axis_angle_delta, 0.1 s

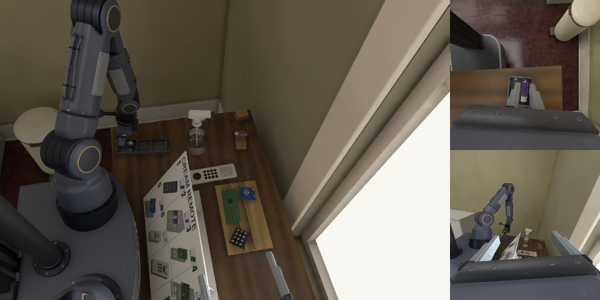R 378 -191 486, -5 99 -10, 97 7 22, 110. L 143 446 43, -25 3 -97, 13 99 0, 19. Base. Camera 284 -318 1069, 18 53 -83, 97 -22 7

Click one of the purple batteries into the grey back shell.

right position: 0.0 0.0 0.0; rotation: 0.16 -0.99 0.01 0.1
left position: 0.0 0.1 0.1; gripper: 0.0
base: 0.0 0.0 0.0
